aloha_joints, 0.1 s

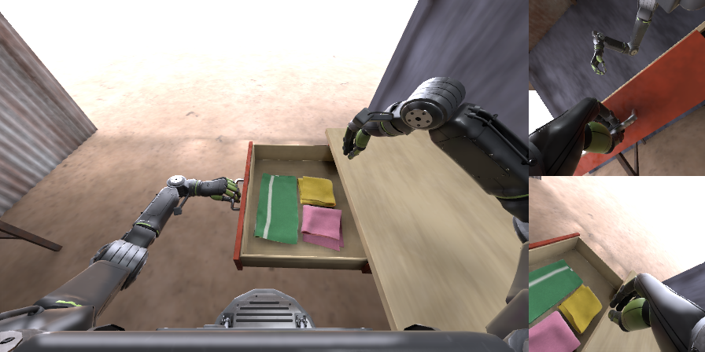R joints 66 58 -47 116 64 -87 39, 486 -248 939, -1 0 -100, 99 16 0, 2, tips 15 39 124, 21 55 126, 4 56 125, -13 56 121, -28 58 109. L joints 33 23 -26 54 116 -84 -100, 483 108 700, -1 -71 -70, 2 70 -71, 0, tips 15 -43 123, 21 -51 125, 4 -50 123, -13 -48 121, -28 -57 110. Torso joints 313. Base. Head 0 49. Camera 101 -1 1279, 66 0 -75, 0 -100 0
[0.574, 0.404, -0.453, 0.939, 2.030, -1.475, -1.743, 0.00, 0.015, -0.043, 0.123, 0.021, -0.051, 0.125, 0.004, -0.050, 0.123, -0.013, -0.048, 0.121, -0.028, -0.057, 0.110, 1.159, 1.013, -0.826, 2.033, 1.114, -1.523, 0.687, 0.02, 0.015, 0.039, 0.124, 0.021, 0.055, 0.126, 0.004, 0.056, 0.125, -0.013, 0.056, 0.121, -0.028, 0.058, 0.109, 0.313, 0.000, 0.000, 0.000, 0.000, 0.850]

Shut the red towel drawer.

[0.574, 0.408, -0.451, 0.949, 2.032, -1.472, -1.734, 0.00, 0.018, -0.064, 0.114, 0.020, -0.041, 0.120, 0.004, -0.047, 0.122, -0.012, -0.048, 0.121, -0.027, -0.055, 0.109, 1.159, 1.015, -0.825, 2.036, 1.114, -1.523, 0.688, 0.02, 0.015, 0.038, 0.125, 0.021, 0.055, 0.126, 0.004, 0.056, 0.125, -0.013, 0.056, 0.121, -0.028, 0.058, 0.109, 0.313, 0.000, 0.000, 0.000, 0.000, 0.849]
